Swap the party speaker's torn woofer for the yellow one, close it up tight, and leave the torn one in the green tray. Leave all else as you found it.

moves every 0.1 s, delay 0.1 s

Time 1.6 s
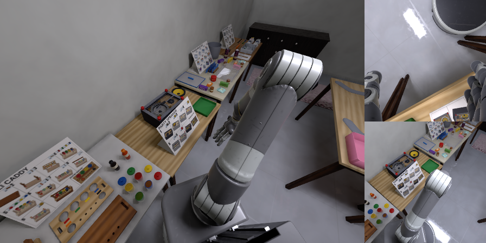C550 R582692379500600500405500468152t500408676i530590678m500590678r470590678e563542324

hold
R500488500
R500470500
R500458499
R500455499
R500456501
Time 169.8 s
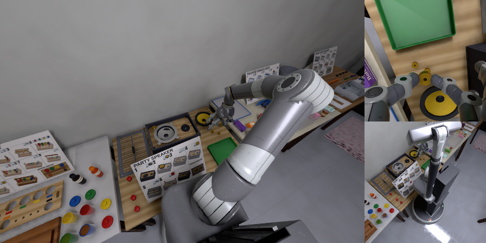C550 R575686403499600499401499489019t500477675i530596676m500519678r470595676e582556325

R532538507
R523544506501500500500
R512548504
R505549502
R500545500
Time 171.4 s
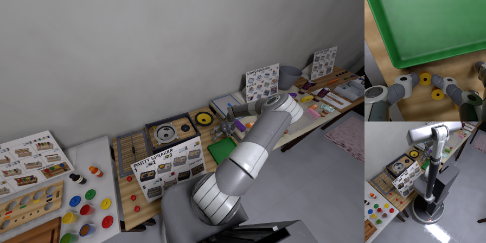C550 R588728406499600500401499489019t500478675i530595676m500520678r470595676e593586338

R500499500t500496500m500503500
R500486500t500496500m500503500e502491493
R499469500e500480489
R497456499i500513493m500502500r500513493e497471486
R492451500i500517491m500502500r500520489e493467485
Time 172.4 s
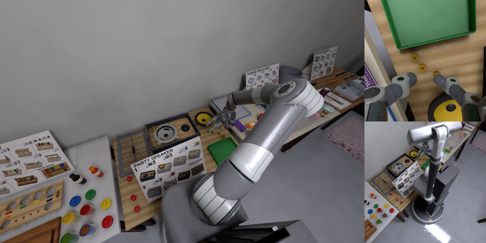C550 R577696405500600501401500487030t500473675i530619662m500526678r470620660e587564329

R450483499499497500500
R448489498499497500500
R447493499500497501500
R447495499500497501500
R447497498499497500500
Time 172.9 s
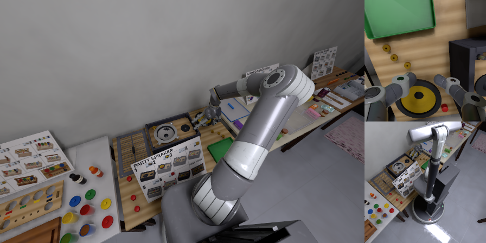C550 R550688405500600501402500482031t500472676i530624657m500526678r470624657e575556332

R447498498500497500500e479500513
R448499499500497500500e480501513
R448499498500497500500e478502514
R447499499500497501500
R447499499500497501500
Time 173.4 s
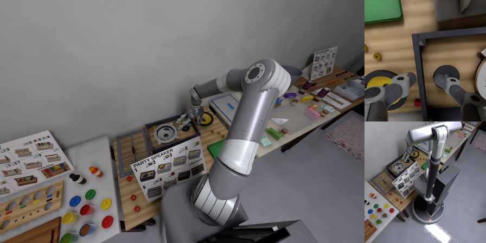C550 R520686404500600500403500476031t500472676i530624657m500526678r470624657e562555340

R447498499500497500500
R447499498500497500500
R447499498500497500500
R448499499500497500500
R448498499500497501500e473509513
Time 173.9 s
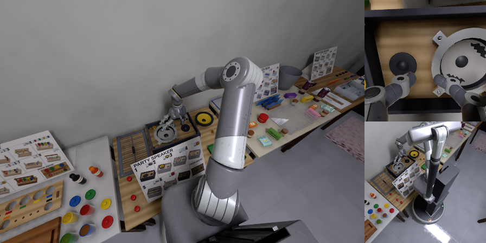C550 R491686404500600500404500471031t500472676i530624657m500526678r470624657e546557347

R447499499500497501500e473511512
R447499498501497500500e470511511
R448499498501497500500
R452499499500498501500
R460502499500498501500
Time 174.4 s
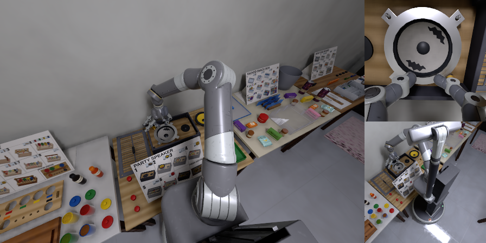C550 R462685403501600500406501466031t500472676i530624657m500526678r470624657e529563354

R469505499
R483504499500499500500
hold
hold
hold
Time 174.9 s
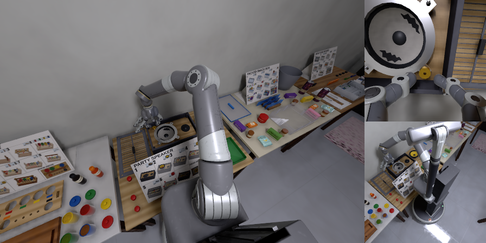C550 R449687403501600500407500464031t500472676i530624657m500526678r470624657e520568357

R499509501
R499517502
R500518501
R500513500
R500507500
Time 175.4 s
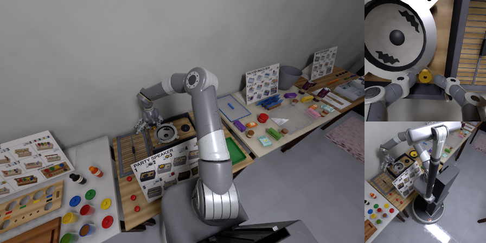C550 R448692403500600499407500464031t500472676i530624657m500526678r470624657e519571358

hold
R500500500
hold
Rt500505500m500496500
Rt500506500m500495500
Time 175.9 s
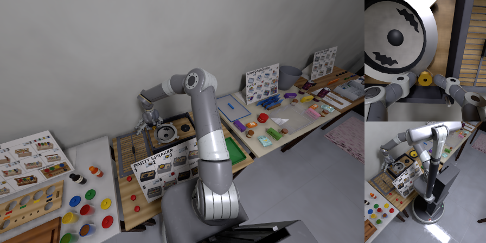C550 R448694403500600500407500464031t500472676i530624657m500526678r470624657e518572359

Rt500506500m500495500
Rt500506500m500495500
Rt500503498m500495498
Rt500507497i500495504m500488495r500495504
Rt500511495i500493506m500482492r500493506
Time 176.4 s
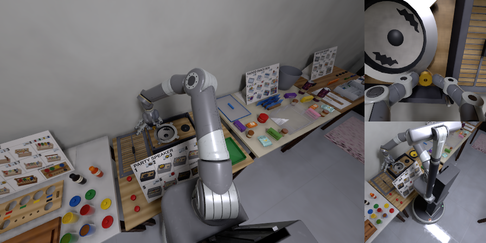C550 R448694403500600500407500464022t500477677i530624657m500522679r470624657e518572359

Ri500492506r500492506
Rt500511496i500492506m500483494r500492506
Ri500492506r500492506
Ri500492505r500492505
R500498500i500492505r500492505
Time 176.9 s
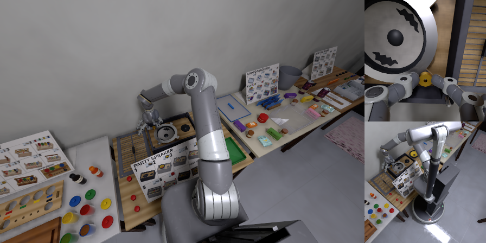C550 R448694403500600500407500464020t500478675i530613666m500520677r470613666e518572359

R500495500i500492505r500492505
R500493500i500492505r500492505
R501491500i500492505r500492505
R507479500
R515468500e518480489
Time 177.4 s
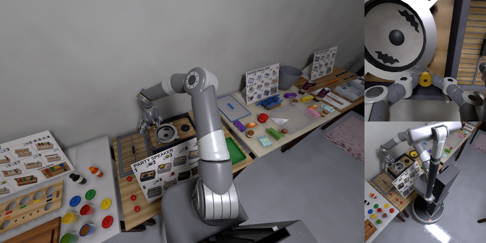C550 R448691403500600500407500464020t500478675i530601674m500520678r470601674e519570358

R531472500e528479488
R546483500500500500500e534480487
R553491501
R554495500
R554497500
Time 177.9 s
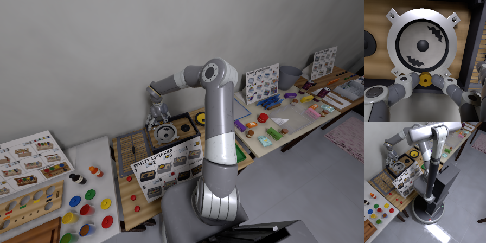C550 R467680403500600501407500464020t500478675i530598676m500520678r470598675e533559351

R554497500
R554497501e532491485
R553497500e531493485
R553497500
R554497500
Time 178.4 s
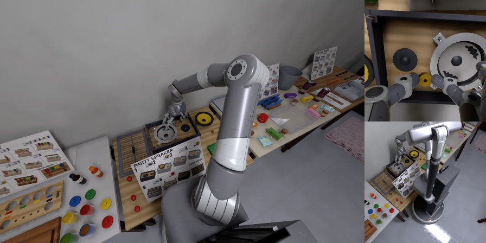C550 R497678403500600500407500463020t500478675i530598676m500520678r470598676e551553342

R554497500
R554497501
R553498500
R554499500e525500484
R554501501e525503486
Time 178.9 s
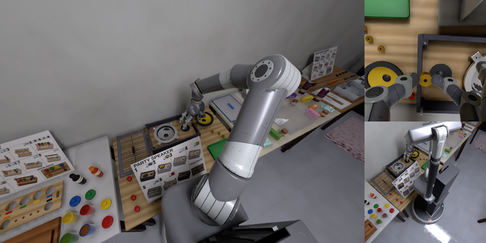C550 R527676403500600500407500464019t500478675i530598676m500520678r470598676e565549332

R554505501e523505489
R552511500
R550518500
R545526501
R538535500
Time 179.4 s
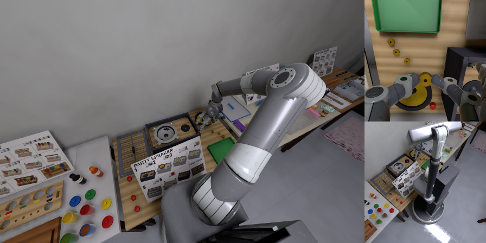C550 R556681403500600500407500464019t500478675i530598676m500520678r470598676e578553327

R527543500
R517548500
R508551500e511532518
R502552500
R500548500
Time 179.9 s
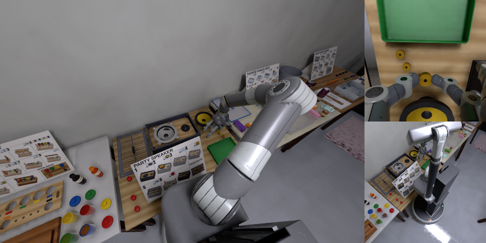C550 R570705403500600499407499464019t500478675i530598676m500520678r470598676e586568333

R498541501
R498532500
R499523500
R500512500
hold
